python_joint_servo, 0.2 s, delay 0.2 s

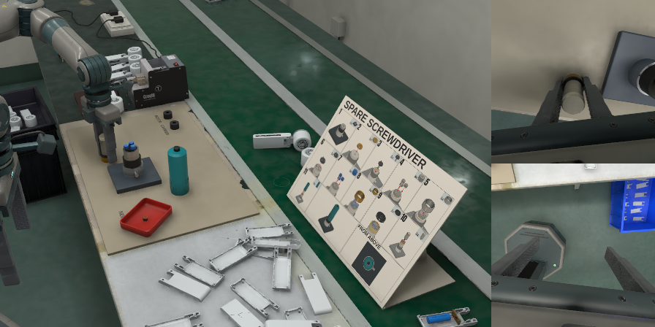R joints 100 64 -76 134 110 -103 73, 408 -309 236, 0 0 -100, 0 -100 0, 128. L joints 87 56 -99 117 83 -80 93, 527 299 23, 0 0 -100, 52 -86 0, 39. Torso joints 598. Base. Camera 651 -1083 897, 16 81 -56, 98 -19 0
right.servo_j([1.748, 1.118, -1.324, 2.345, 1.916, -1.801, 1.278])
right.gripper.move(0.128)
left.servo_j([1.511, 0.973, -1.723, 2.034, 1.448, -1.404, 1.619])
left.gripper.move(0.039)
torso.move(0.598)
base.move(0.000, 0.000, 0.000)

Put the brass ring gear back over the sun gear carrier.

left.servo_j([1.550, 0.980, -1.699, 2.049, 1.493, -1.445, 1.619])
left.gripper.move(0.028)
